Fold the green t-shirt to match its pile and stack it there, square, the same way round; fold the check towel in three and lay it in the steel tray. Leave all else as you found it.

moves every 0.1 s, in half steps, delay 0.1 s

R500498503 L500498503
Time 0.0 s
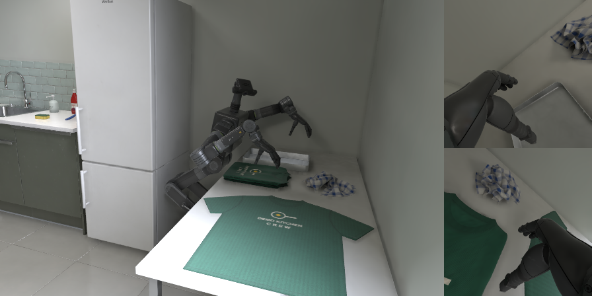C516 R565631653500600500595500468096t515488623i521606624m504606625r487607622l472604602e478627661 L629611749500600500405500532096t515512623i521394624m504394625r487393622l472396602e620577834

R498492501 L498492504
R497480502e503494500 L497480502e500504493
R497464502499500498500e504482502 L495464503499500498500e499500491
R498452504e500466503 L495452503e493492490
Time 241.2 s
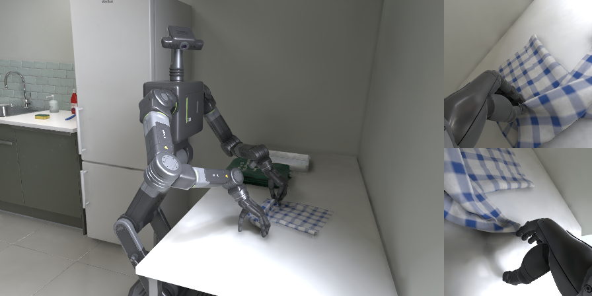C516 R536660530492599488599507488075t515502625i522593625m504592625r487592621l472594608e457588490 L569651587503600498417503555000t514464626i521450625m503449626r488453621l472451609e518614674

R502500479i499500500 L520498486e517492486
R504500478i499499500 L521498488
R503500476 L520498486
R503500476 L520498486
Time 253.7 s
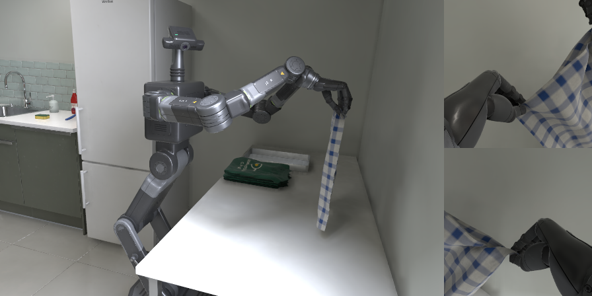C516 R604538522546588495588453490000t515535626i520550626m504550626r487547622l472549610e495541498 L624544581537588471430547554000t514464626i521450625m503449626r488453621l472451609e554562657

R498510501 L497512502
R496520501501500502500 L495522503
R494524502 L494528502501500502500
R492524503e493510493 L492532503
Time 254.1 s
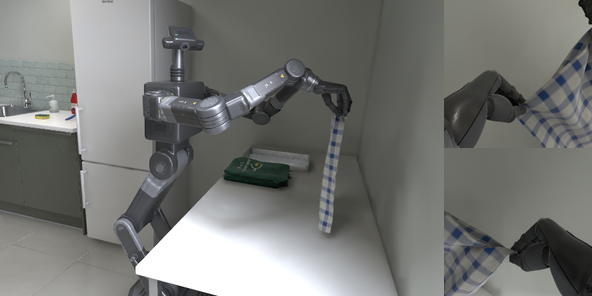C516 R604541522546589495588454490000t515535626i520550626m504550626r487547622l472549610e495543498 L623547581537588471430547554000t514464626i521450625m503449626r488453621l472451609e553564658

R492524503e493508493 L491530504e497516512
R490526503 L489532505
R488524504501500502500 L486528505501502502500
R486526505500500503500 L485530506
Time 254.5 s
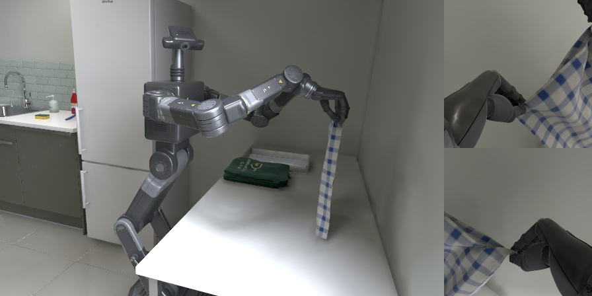C516 R603546522546589495588454490000t515535626i520550626m504550626r487547622l472549610e493545496 L622553581536589472430546555000t514464626i521450625m503449626r488453621l472451609e552568660

R482524506500500503500 L480526507501500502500
R473524510500500503500 L474524509501500502500
R465522513 L468522510502500503500
R459522515500500503500 L463522514
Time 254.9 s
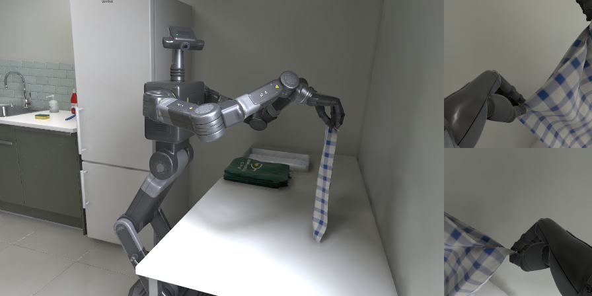C516 R599552523544590495589456490000t515535626i520550626m504550626r487547622l472549610e491548494 L618559583535590472430544556000t514464626i521450625m503449626r488453621l472451609e551573663

R453522517501500504500 L459522515
R453522517 L457524516501500502500
R453526517501500504500 L456526517502500503500
R454530515 L457530516503500505500
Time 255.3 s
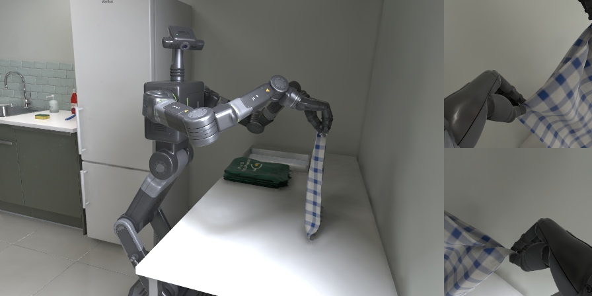C516 R590557526542591495590458490000t515535626i520550626m504550626r487547622l472549610e486551491 L610564585534590473429543556000t514464626i521450625m503449626r488453621l472451609e549578667

R454534515501498504500 L458534513503500505500
R456538517502498506500e474510484 L458536513503500505500
R454538515500500507500 L456538514503500505500
R456540517500500507500 L456540514503500505500
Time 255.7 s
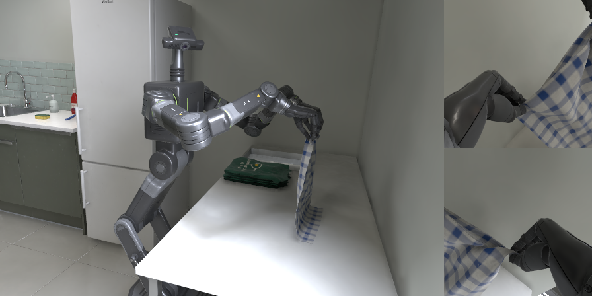C516 R581564529539592496591460490000t515535626i520550626m504550626r487547622l472549610e481554488 L602572588531592476428539557000t514464626i521450625m503449626r488453621l472451609e546583671

R454542515 L456542517503500505500
R454544518502498506500 L456544517503500505500
R453546517500498507500 L454546515503500505500
R453546517500498507500 L454546515503500505500
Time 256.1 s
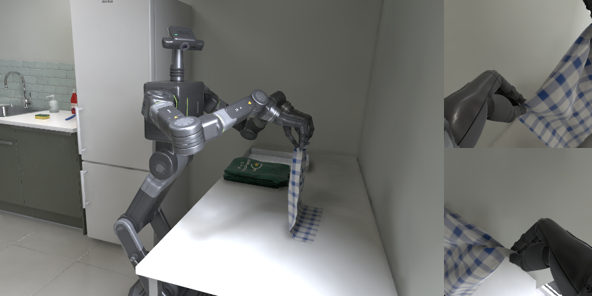C516 R573573532536593497593464491000t515535626i520550626m504550626r487547622l472549610e476557485 L593580591528593478426536557000t514464626i521450625m503449626r488453621l472451609e542589676

R453548517 L453548517503500505500
R451548518502500506500 L453546517503500505500
R453546517500500507500 L453546517503500505500
R451546518501498509500 L453548517505500507500
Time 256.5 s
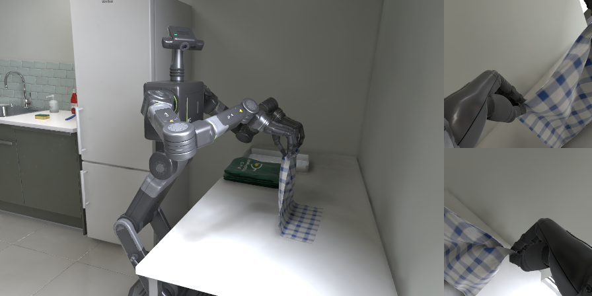C516 R563583535532595498594468491000t515535626i520550626m504550626r487547622l472549610e470561483 L584590594525595480425532558000t514464626i521450625m503449626r488453621l472451609e537595681

R451548518500498507500 L450548516505500507500
R451548518500498507500e475510493 L450548516505500507500
R450550519500498507500 L451548518503500505500
R450550516500500507500 L453548517503500505500
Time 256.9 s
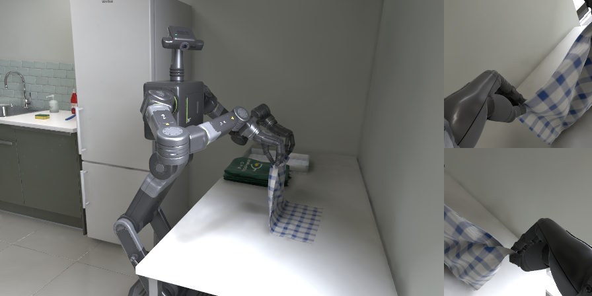C516 R554593538527596498596472492000t515535626i520550626m504550626r487547622l472549610e466564482 L575600597521596483424528559000t514464626i521450625m503449626r488453621l472451609e531600685

R451550518500500507500 L452548515505498507500
R453546517500500507500 L453548517506498505500
R453546517500498507500 L453546517506498505500
R454544515500498507500 L454544515503500505500
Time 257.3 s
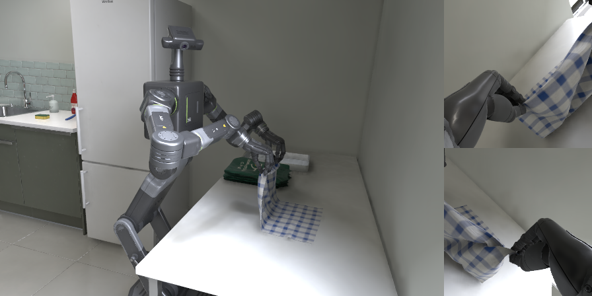C516 R544603542523597498597477492000t515535626i520550626m504550626r487547622l472549610e461567482 L566610600518597486423523559000t514464626i521450625m503449626r488453621l472451609e525604690

R457542516500500507500 L458542513503500505500
R459542515500500507500 L459542515503500505500
R459540515500500507500 L460540513505500507500e477508519
R462538512500498507500 L463538514505500507500e478508518
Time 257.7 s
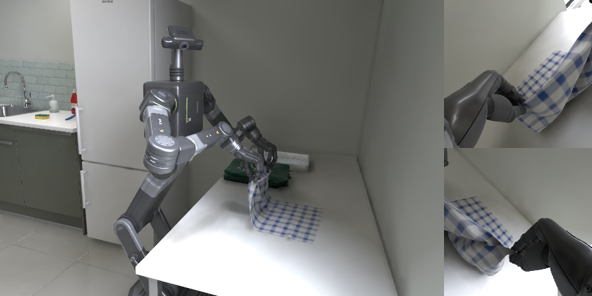C516 R536612544518598499598482493000t515535626i520550626m504550626r487547622l472549610e458571482 L557618603515598488422519559000t514463626i521450625m503449626r488453621l472451609e518607694

R465534513500498507500 L467536512503498505500e479508515
R468536513500498507500 L467534512503498505500
R469532512502500506500e491508501 L468532510503500505500
R469530512501500504500e491506501 L471530511503500505500
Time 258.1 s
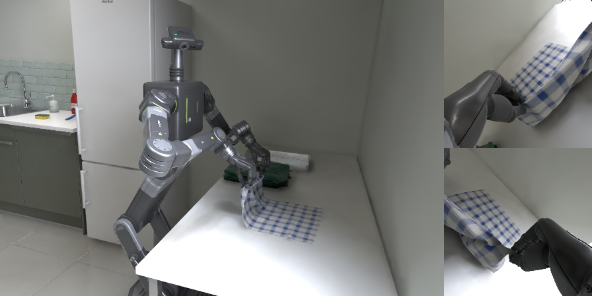C516 R530618547514599499599486493000t515535626i520550626m504550626r487547622l472549610e455574482 L551625605512599491421515559000t514463626i521450625m503449626r488453621l472451609e514609697

R471528511499500506500 L471530511503500505500
R473528510499498506500 L474526509503498505500
R476526507500498507500 L476526507503498505500
R477524506 L477522506
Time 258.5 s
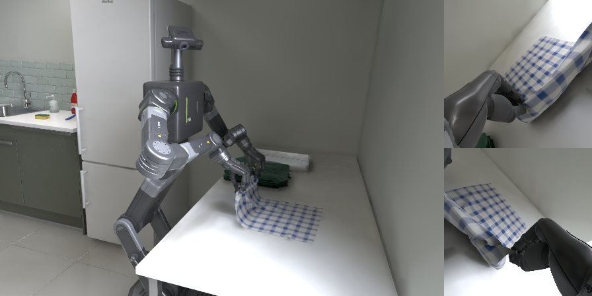C516 R523625549510599499599490494000t515535626i520550626m504550626r487547622l472549610e453575482 L545632607508599494420510559000t514464626i521450625m503449626r488453621l472451609e509610699

R479522508501500504500 L479520508502500503500
R481518508 L480518507502500503500
R483516507501500504500 L483518507502500503500
R489512505 L489512505
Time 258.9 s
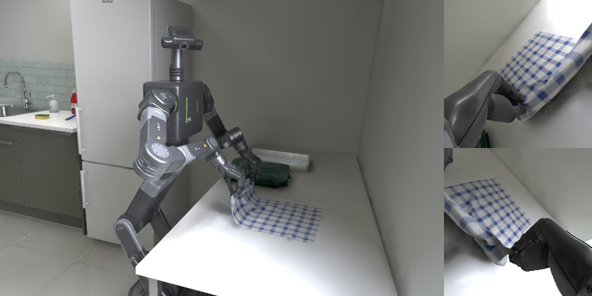C516 R519629550508600500600492494000t515535626i520550626m504550626r487547622l472549610e451577483 L540636608506600495420508559000t514464626i521450625m503449626r488453621l472451609e506611701

L494506502501500502500
R498502501
L500500500
hold
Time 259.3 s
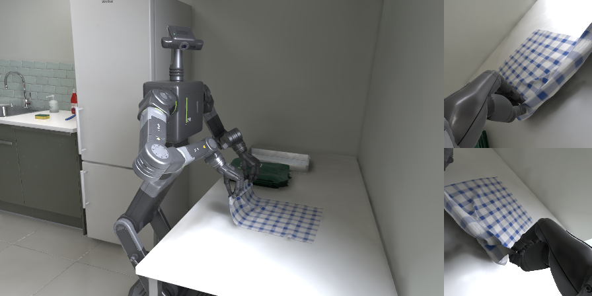C516 R518631551507600500600493494000t515535626i520550626m504550626r487547622l472549610e451578483 L539637609505600496419507559000t514464626i521450625m503449626r488453621l472451609e505611701

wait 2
L503498500
R502498499
L503500500
hold
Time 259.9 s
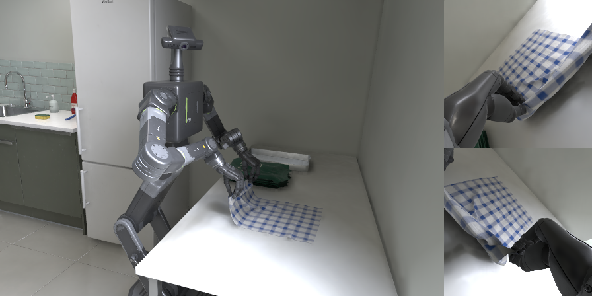C516 R518631550507600500600493494000t515535626i520550626m504550626r487547622l472549610e451578483 L539637609505600496420507559000t514464626i521450625m503449626r488453621l472451609e505611701

hold
hold
R503502505 L502504503500498500500
R506504508500500503500 L505508507501496502500
R508508511 L509514509502494503500
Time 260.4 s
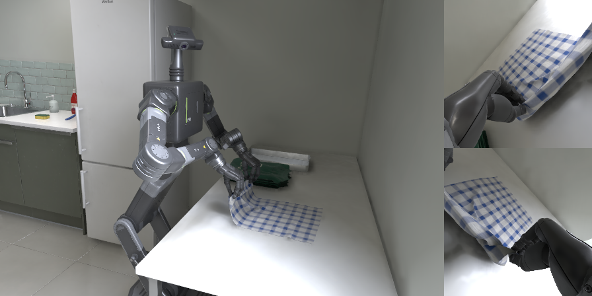C516 R518631551507600500600493494000t515535626i520550626m504550626r487547622l472549610e451578483 L540638609505600496419507559000t514464626i521450625m503449626r488453621l472451609e505611701

R513510511500500503500 L511514509502494503500
R515512511501500504500 L515516507502492503500
R519512509501500504500 L516516506502492503500
R522514504 L520516503502492503500
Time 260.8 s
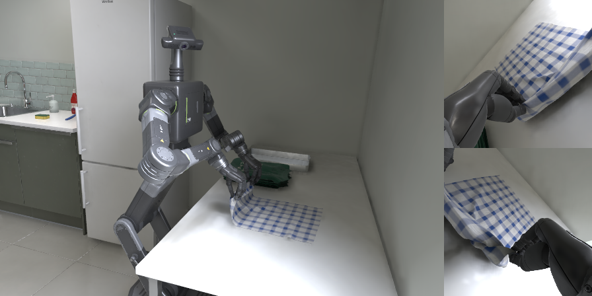C516 R520633553504600500600496494000t515535626i520550626m504550626r487547622l472549610e454580485 L541641610503600498417504555000t514464626i521450625m503449626r488453621l472451609e504612701

R527516500500500503500 L523512501501494502500
R534516496 L529512499501494502500
R541516493501500504500 L534512496501494502500
R545518490 L537514493502492503500
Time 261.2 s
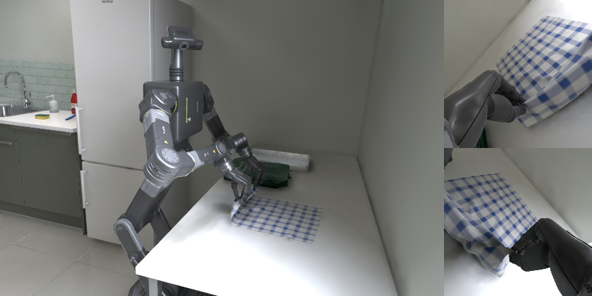C516 R526637552502600500600498494000t515535626i520550626m504550626r487547622l472549610e458582486 L547644611502600499414502551000t514464626i521450625m503449626r488453621l472451609e505612699

R546520489500500503500e526498506 L539514492502492503500
R541524488 L537516493501494502500
R540530487 L534518493500494500500
R535536490 L531520492500494500500
